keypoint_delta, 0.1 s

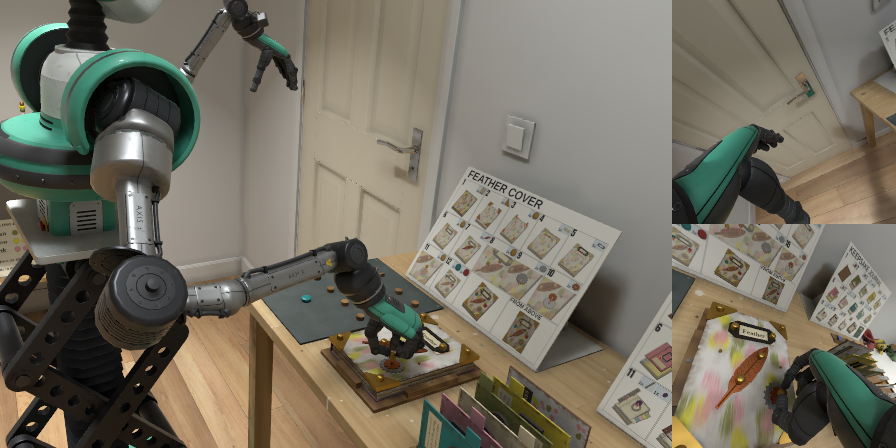R 139 602 878, -1 100 1, 100 1 -2, 2, tips 18 34 107, 19 57 108, 7 45 62, -10 43 56, -22 42 50. L -141 268 1569, 0 100 0, -81 0 -58, 96, tips 15 12 123, 21 -106 124, 4 -106 125, -13 -107 122, -28 -104 102. Base. Camera 651, 2 38 93, 100 -7 0

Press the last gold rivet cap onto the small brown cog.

R500509499505500501496499501t500507497i501492494m500500500r500500500l500500500 L500500500 B500500500
